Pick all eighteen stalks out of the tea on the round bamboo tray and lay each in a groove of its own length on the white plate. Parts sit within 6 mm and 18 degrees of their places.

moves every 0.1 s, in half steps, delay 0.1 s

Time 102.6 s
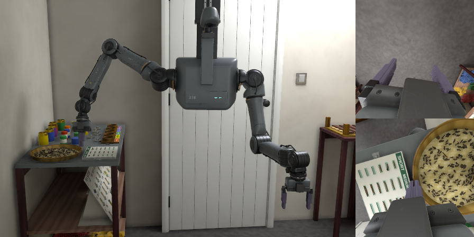C511 R371638744501594466400500496002e408507782 L630674630500600500400500503094e608626718

R599502554500498500500
R596504553500498500500
R586508546500496500500e516484508
R570514538e498492487
R551524529e485510486
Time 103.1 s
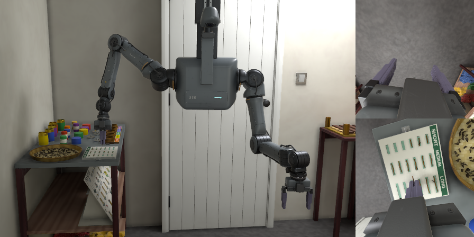C511 R397639758502594466400500493002e415500788 L630674631500600500400500503094e608626718

R534530520
R517520510500498500500
hold
hold
hold
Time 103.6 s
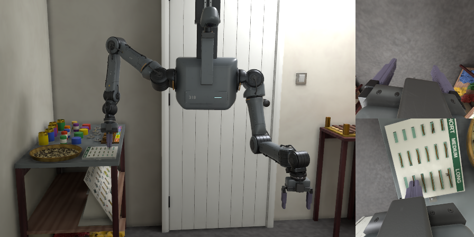C511 R403644762502594466400500492002e413503786 L630674630500600500400500503094e608626718

R500500500
hold
R501502502
R500506503500502500500
R500508503500502500510
R500504503500500500508
hold
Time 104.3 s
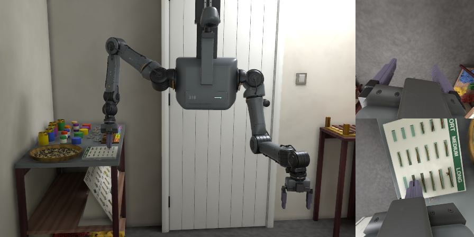C511 R403645762502594466400500493002e412504787 L630674630500600500400500503094e608626718

R500500500
R495494496500504500500
R484482495500508500500
R463474490500510500500
R441472484500512500500
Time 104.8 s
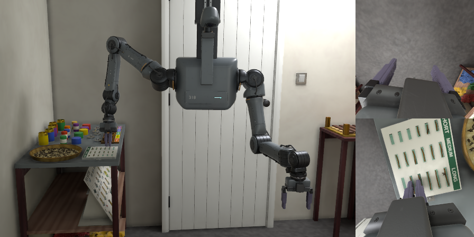C511 R400642762501594466400500497010e413502787 L630674630500600500400500503094e608626718

R421478476499516498500
R403486472500516500500
R393492469500516500500
R393496469500516500500
R393500469500518500500
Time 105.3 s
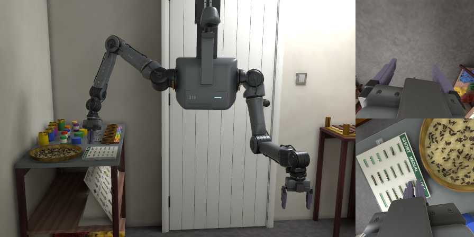C511 R375638754497594466401500511010e412502785 L630674630500600500400500503094e608626718

R393500469500518500500
R393500469501516502500
R393500469501516502500
R394502471500518500500
R393502472500518500500
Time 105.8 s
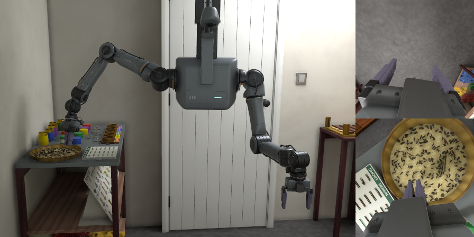C511 R346638746491594467404501527010e404513780 L630674630500600500400500503094e608626718

R400506472500516503500
R412512475500516503500
R434520481501514502500
R455528489501512502500
R474526495500508500500
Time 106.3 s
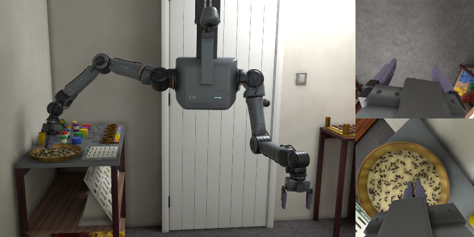C511 R323641739486594469409500541010e396528772 L630674630500600500400500503094e608626718

R489514498
hold
hold
hold
R502506499501494502500
R502514499501488502500
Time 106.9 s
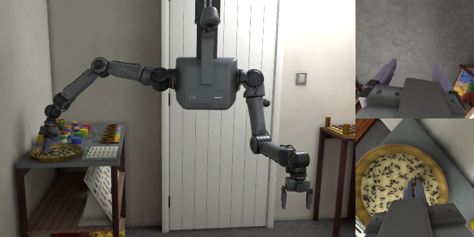C511 R320644738486594469410501543010e394532769 L630674630500600500400500503094e608626718

R502514499500490500500
R500510500500496500490
R500504500500500500500
hold
hold
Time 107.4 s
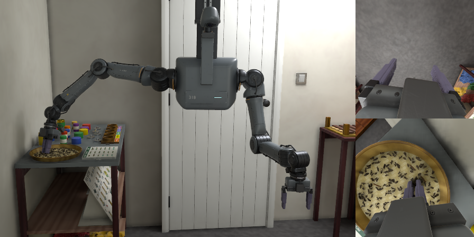C511 R320647738487594469407500537010e394535768 L630674630500600500400500503094e608626718

hold
hold
R502498499
R504486499500498500500
R511472502500496500500
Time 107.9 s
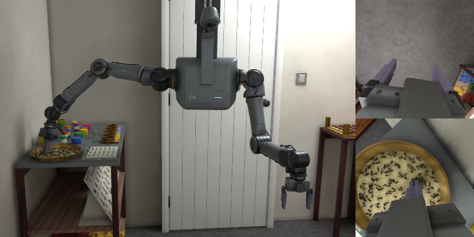C511 R321647738487594469407500538002e394534768 L630674630500600500400500503094e608626718

R534466510500492500500
R561468515500486500500
R591478520499484498500
R611486523499482498500
R621494526500482500500
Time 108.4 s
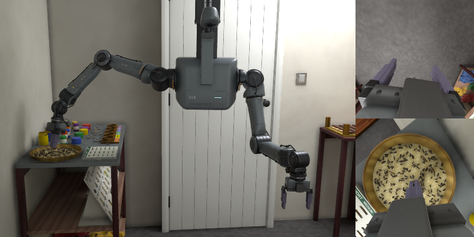C511 R334639741490594467404500529002e399521775 L630674630500600500400500503094e608626718

R623498526499482498500e534444522
R623500526500482497500
R622500527500482497500
R622502527500482500500
R622502527500482500500
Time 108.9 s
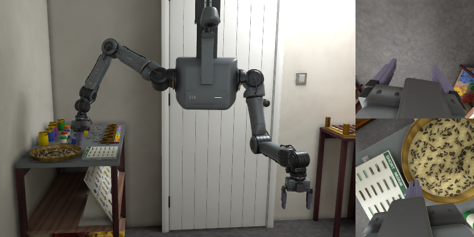C511 R367638748496594466401500512002e408506782 L630674630500600500400500503094e608626718

R622502527499484498500
R618502525499484498500
R605508522500482500500
R589514519502482499500e495500489
R565524514500486497500e475514473
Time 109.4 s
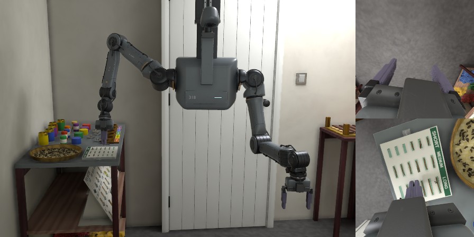C511 R399639756501594466400499496002e415499785 L630674631500600500400500503094e608626718

R543530511499490498500e473526480
R519520506
R507506502
hold
hold
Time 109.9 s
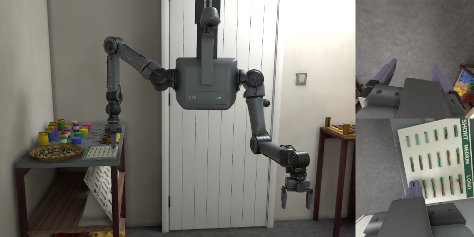C511 R410644758504594466401500488002e410503781 L630674631500600500400500503094e608626718

R497504500500502500500
R497508502500506500510
R497506502500506500506
hold
hold
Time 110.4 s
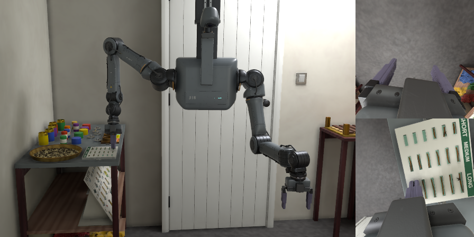C511 R409645759503594466400500491002e410504782 L630674630500600500400500503094e608626718

hold
hold
R499498498500498500500
R491488494500494500500
R476476488500490500500
